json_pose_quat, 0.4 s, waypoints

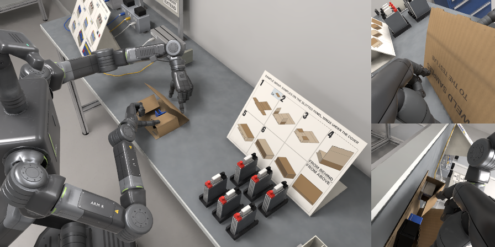R 407 168 46, 84 40 -36, -43 90 0, 69, tips 12 -8 122, 15 108 123, 6 44 74, -10 40 66, -22 39 59. L 532 225 31, -18 -13 -97, -22 97 -9, 73, tips 15 12 123, 15 -107 123, 6 -43 74, -10 -40 66, -21 -40 59. Base. Camera 324 -851 1055, 15 67 -72, 97 -23 0
{"right": {"position": [0.407, 0.168, 0.046], "rotation": [0.554, -0.182, 0.803, 0.124], "gripper": 0.069, "thumb": [0.012, -0.008, 0.122], "index": [0.015, 0.108, 0.123], "middle": [0.006, 0.044, 0.074], "ring": [-0.010, 0.040, 0.066], "little": [-0.022, 0.039, 0.059]}, "left": {"position": [0.532, 0.225, 0.031], "rotation": [0.098, 0.107, -0.988, 0.055], "gripper": 0.073, "thumb": [0.015, 0.012, 0.123], "index": [0.015, -0.107, 0.123], "middle": [0.006, -0.043, 0.074], "ring": [-0.010, -0.040, 0.066], "little": [-0.021, -0.040, 0.059]}, "base": [0.000, 0.000, 0.000]}

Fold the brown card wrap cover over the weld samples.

{"right": {"position": [0.409, 0.166, 0.035], "rotation": [0.548, -0.186, 0.808, 0.114], "gripper": 0.070, "thumb": [0.022, -0.009, 0.123], "index": [0.023, 0.111, 0.122], "little": [-0.021, 0.039, 0.059]}, "left": {"position": [0.528, 0.225, 0.024], "rotation": [0.055, 0.127, -0.985, 0.106], "gripper": 0.072, "index": [0.016, -0.111, 0.121]}}
